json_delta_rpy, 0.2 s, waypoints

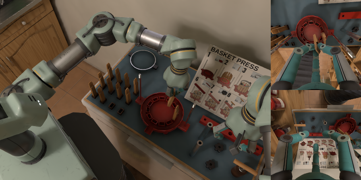R 488 -287 362, 0 0 -100, 23 97 0, 44, tips 0 -30 146, 26 15 146, -26 15 147. L 522 -22 248, -2 0 -100, 69 -72 -1, 5, tips 0 14 149, 7 -4 147, -8 -4 148. Base. Camera 141 -289 990, 31 42 -85, 78 -63 -3

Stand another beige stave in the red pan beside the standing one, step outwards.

{"right": {"position": {"x": -0.3, "y": 0.9, "z": 0.3}, "thumb": {"thumb_x": 0.0, "thumb_y": 0.8, "thumb_z": -0.6}, "index": {"index_x": -0.3, "index_y": 0.7, "index_z": -0.3}, "middle": {"middle_x": -0.2, "middle_y": -0.4, "middle_z": -0.8}}, "left": {"position": {"x": 26.8, "y": -24.7, "z": -43.4}, "rotation": {"roll": 0.1, "pitch": -0.7, "yaw": 2.6}, "grip": 0.00, "thumb": {"thumb_x": 0.0, "thumb_y": -11.5, "thumb_z": -5.1}, "index": {"index_x": -4.6, "index_y": 8.7, "index_z": -4.1}, "middle": {"middle_x": 3.3, "middle_y": 8.8, "middle_z": -3.6}}, "base": {"forward": 0.0, "left": -0.1, "turn_left": 0.0}}
